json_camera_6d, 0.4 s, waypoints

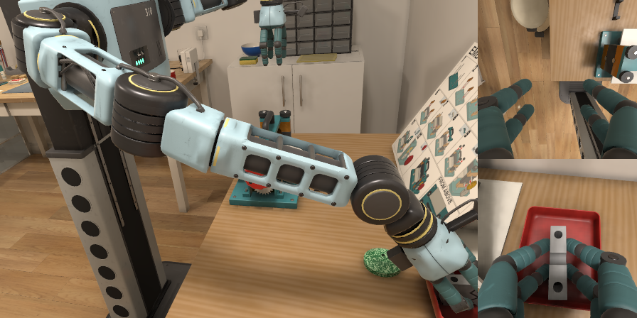R 328 181 502, 71 65 25, -12 47 -88, 12, tips 19 -13 130, 19 15 130, -19 14 131, -19 -14 130. L 99 -282 987, 10 88 46, -25 47 -85, 61, tips 19 38 131, 19 -39 131, -19 -39 131, -19 39 131. Base. Camera 1257, -10 -88 -46
{"right": {"position": [0.328, 0.181, 0.502], "rotation": [0.689, -0.596, -0.412, -0.118, 0.469, -0.875], "gripper": 0.012, "thumb": [0.019, -0.013, 0.130], "index": [0.019, 0.015, 0.130], "middle": [-0.019, 0.014, 0.131], "ring": [-0.019, -0.014, 0.130]}, "left": {"position": [0.099, -0.282, 0.987], "rotation": [0.963, 0.030, -0.267, -0.250, 0.470, -0.847], "gripper": 0.061, "thumb": [0.019, 0.038, 0.131], "index": [0.019, -0.039, 0.131], "middle": [-0.019, -0.039, 0.131], "ring": [-0.019, 0.039, 0.131]}, "base": [0.000, 0.000, 0.000]}

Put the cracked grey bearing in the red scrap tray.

{"right": {"position": [0.328, 0.183, 0.502], "rotation": [0.689, -0.596, -0.412, -0.119, 0.468, -0.876], "gripper": 0.029, "thumb": [0.019, -0.024, 0.130], "index": [0.019, 0.025, 0.131], "middle": [-0.019, 0.025, 0.131], "ring": [-0.019, -0.024, 0.130]}, "left": {"position": [0.099, -0.282, 0.987], "rotation": [0.963, 0.030, -0.267, -0.250, 0.469, -0.847], "gripper": 0.061, "thumb": [0.019, 0.039, 0.131], "index": [0.019, -0.039, 0.131], "middle": [-0.019, -0.039, 0.131], "ring": [-0.019, 0.039, 0.131]}, "base": [0.000, 0.000, 0.000]}
